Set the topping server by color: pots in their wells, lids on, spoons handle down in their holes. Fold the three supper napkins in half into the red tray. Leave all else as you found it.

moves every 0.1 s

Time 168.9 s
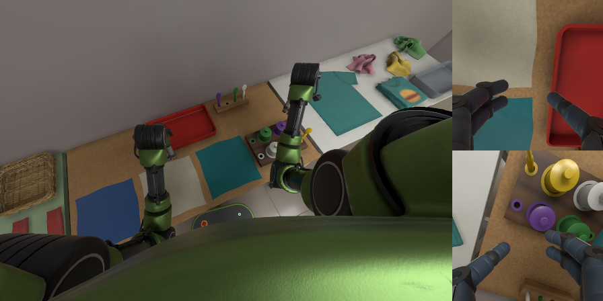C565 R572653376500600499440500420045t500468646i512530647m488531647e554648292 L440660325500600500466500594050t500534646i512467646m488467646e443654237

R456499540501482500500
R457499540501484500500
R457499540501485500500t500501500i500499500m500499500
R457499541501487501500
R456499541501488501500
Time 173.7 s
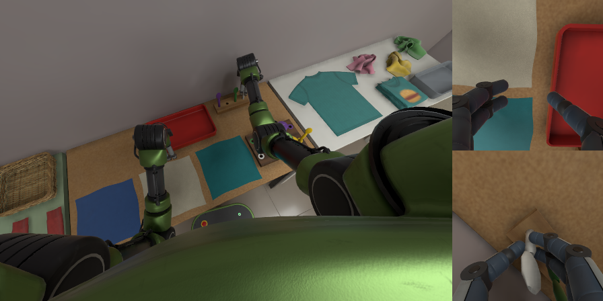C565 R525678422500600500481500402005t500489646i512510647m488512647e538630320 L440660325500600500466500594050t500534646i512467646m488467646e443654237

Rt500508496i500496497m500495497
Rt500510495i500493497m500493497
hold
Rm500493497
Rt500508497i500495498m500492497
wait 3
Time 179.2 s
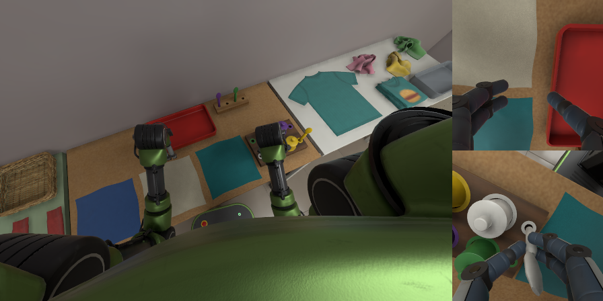C565 R544671330500600500442500419002t500491645i512509646m488511646e556652240 L440661325500600500466500594050t500534646i512467646m488467646e443654238

R500506499
R500507499
R500508499
R500508499
R500508499
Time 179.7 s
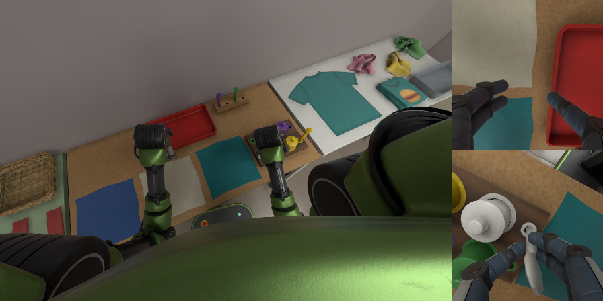C565 R544675330500600500442500419002t500491645i512509646m488512646e556652239 L440661325500600500466500594050t500534646i512467646m488467646e443654238

R500507499
R500506499
R500505499
R500504499
hold
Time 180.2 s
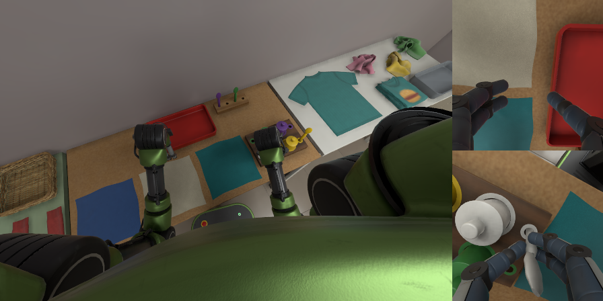C565 R544677330500600500442500419002t500491645i512509646m488511646e556652238 L440661325500600500466500594050t500534646i512467646m488467646e443654238

hold
Rt500506498i500497499m500492497
Rt500507497i500496499m500491496
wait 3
R500500498
hold
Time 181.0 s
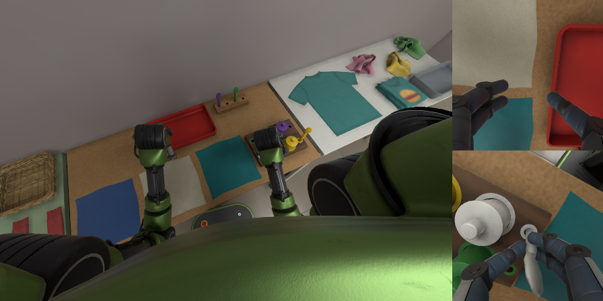C565 R544677330500600500442500419002t500491645i512509646m488511646e556652238 L440661325500600500466500594050t500534646i512467646m488467646e443654238

hold
hold
R500499499
Rt500506498i500497499m500494498
Rt500502499i500499499m500498499
Rt500499500i500501500m500501500
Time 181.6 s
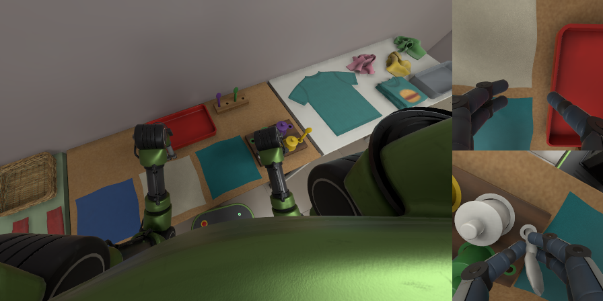C565 R544677330500600500442500419002t500491645i512509646m488512646e556652238 L440661325500600500466500594050t500534646i512467646m488467646e443654238

Rt500498500i500502500m500502500
R500499499t500497500i500503500m500503500
Rt500496500i500505500m500504500
Rt500487500i500515500m500513500
Rt500487500i500518500m500516499
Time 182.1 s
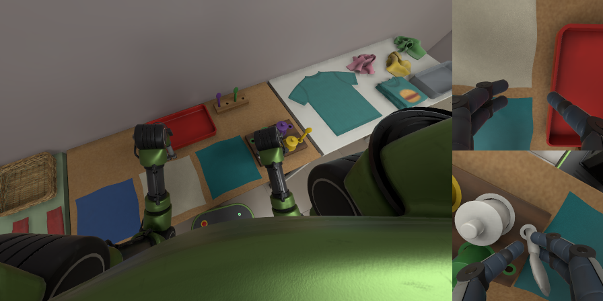C565 R544677330500600500442500419014t500485645i512514646m488518646e556652238 L440661325500600500466500594050t500534646i512467646m488467646e443654238

Rt500489500i500517500m500515499
Ri500506500m500504500
Ri500499501m500498501
Rm500495501
hold
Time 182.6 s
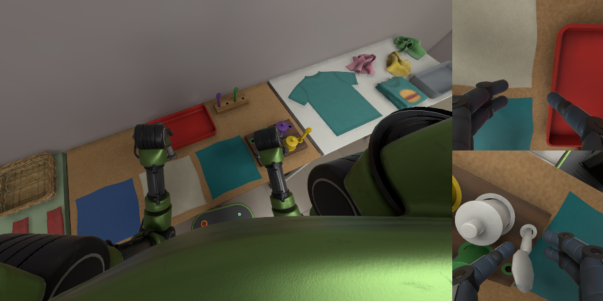C565 R544677330500600500442500419036t500474645i512527647m488527647e556652238 L440661325500600500466500594050t500534646i512467646m488467646e443654238

hold
hold
hold
hold
hold
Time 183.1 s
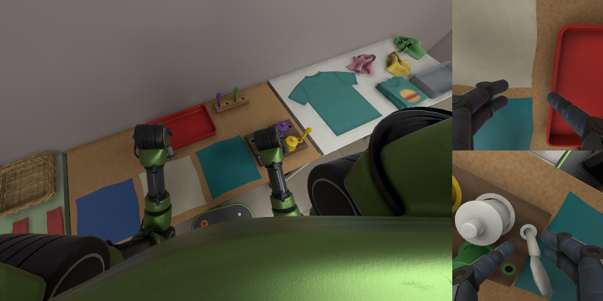C565 R544677330500600500442500419034t500474645i512525647m488525647e556652238 L440661325500600500466500594050t500534646i512467646m488467646e443654238

R499497497t500496501i500504500m500504500
R498495496
R498493495t500495500i500505500m500505500
R498492495
R498491496
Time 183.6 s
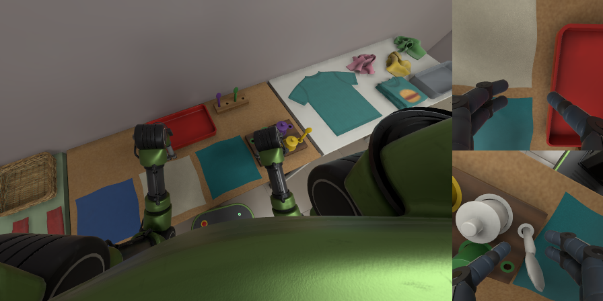C565 R543675328500600500442500419044t500469645i512530647m488530647e557651238 L440661325500600500466500594050t500534646i512467646m488467646e443654238

R499489498t500499500m500501500
R499484500
R498477501
R491470505
R484466511
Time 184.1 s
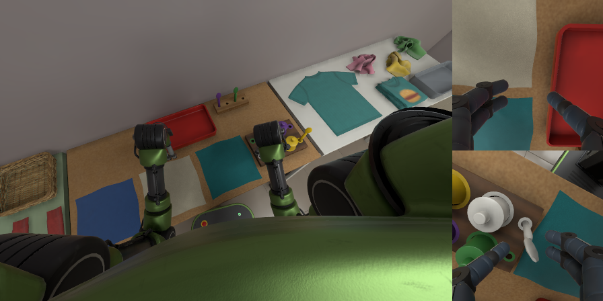C565 R541666329500600501442500419045t500468645i512531647m488530647e556653242 L440661325500600500466500594050t500534646i512467646m488467646e443654238

R476465520500499500500
R472466528500498500500
R473475538500494500500
R477485547500491500500
R480493552500489500500
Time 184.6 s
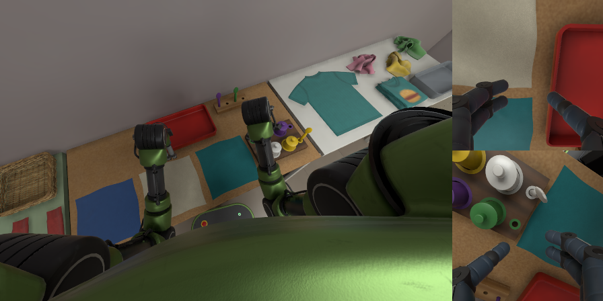C565 R531655342500600500446500416045t500468645i512531647m488530647e548654265 L440661325500600500466500594050t500534646i512467646m488467646e443654238

R482496555500488500500
R483497555500488500500
R483497555501487500500t500501500i500499500
R483497555501488500500
R484497555501488500500
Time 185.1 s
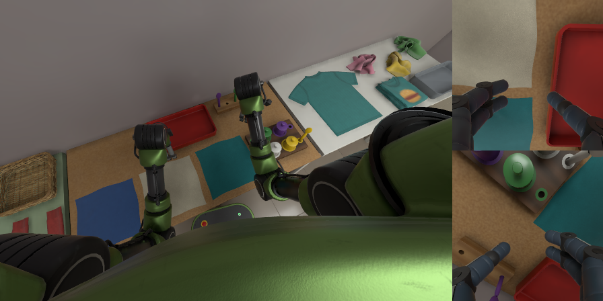C565 R523654368500600499464500407044t500469645i512530647m488530647e541650285 L440661325500600500466500594050t500534646i512467646m488467646e443654237

R486498556501490501500
R489498557501491501500m500499500
R491499557501492501500
R492499557501492500500
R492499557501493500500
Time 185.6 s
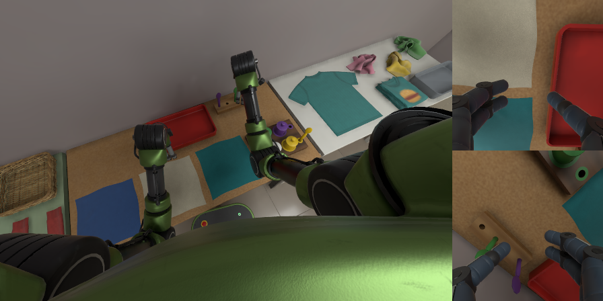C565 R518654393500600499476499403044t500469645i512530647m488530647e536642303 L440661325500600500466500594050t500534646i512467646m488467646e443654237

R492499557502493500500t500501500i500498500m500499500
R493500553502493500500i500499500
R493502548501494501500
R493506538501496501500
R493511529
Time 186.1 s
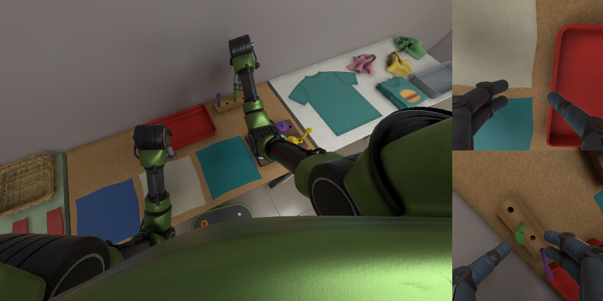C565 R516654412500600499484499401042t500470645i512529647m488529647e534631318 L440661325500600500466500594050t500534646i512467646m488467646e443654237

R495512518
R496510510501499500500
R498505504
hold
R500500500501500500500
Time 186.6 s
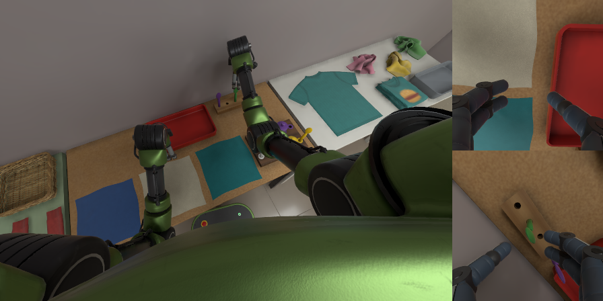C565 R514658417500600500486500401042t500470645i512529647m488529647e533629321 L440660325500600500466500594050t500534646i512467646m488467646e443654237

hold
hold
hold
R500502498
R500506498t500501500i500498500m500499500
R500512499i500499500
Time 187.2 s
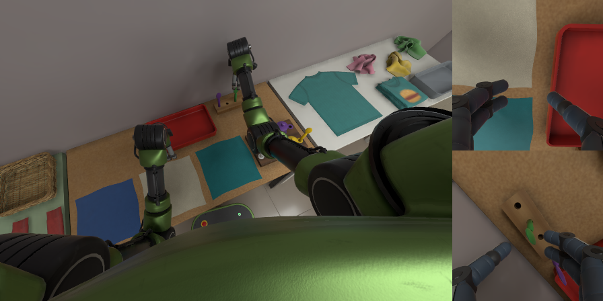C565 R514660418500600500486500401041t500470645i512528647m488529647e533629320 L440660325500600500466500594050t500534646i512467646m488467646e443654237

R500518499
R499522499t500501500m500499500
R499524499i500499500
R499523499t500504499i500496499m500497499
R499523499t500503500i500497500m500497500
